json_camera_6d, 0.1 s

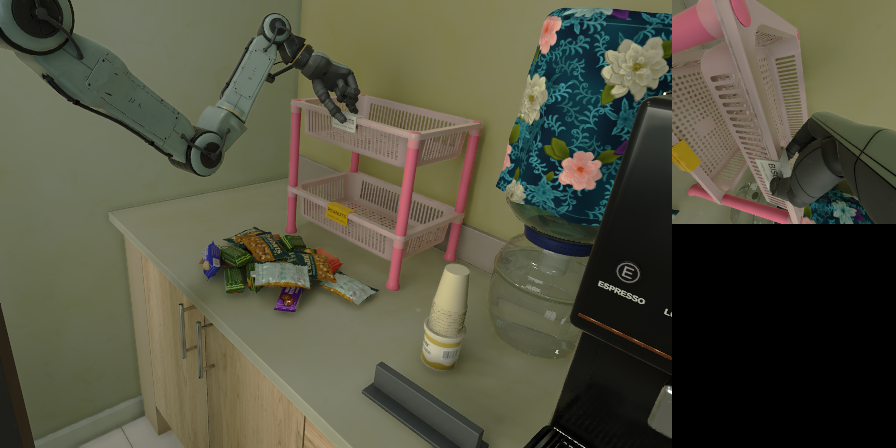R 30 -270 1196, 44 89 -13, 70 -25 67, 13, tips 20 34 149, 21 77 150, 8 54 76, -13 52 67. Base. Camera 632, 8 -91 -40
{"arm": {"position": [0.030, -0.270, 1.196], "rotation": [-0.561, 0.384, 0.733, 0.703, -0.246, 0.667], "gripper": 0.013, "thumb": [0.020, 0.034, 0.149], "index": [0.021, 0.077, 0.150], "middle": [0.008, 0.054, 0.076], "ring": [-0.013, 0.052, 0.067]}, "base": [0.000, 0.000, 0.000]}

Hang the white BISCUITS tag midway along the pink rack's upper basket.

{"arm": {"position": [0.030, -0.270, 1.196], "rotation": [-0.561, 0.384, 0.733, 0.703, -0.247, 0.667], "gripper": 0.000, "thumb": [0.020, 0.039, 0.148], "index": [0.022, 0.071, 0.149], "middle": [0.008, 0.054, 0.076], "ring": [-0.013, 0.052, 0.067]}, "base": [0.000, 0.000, 0.000]}
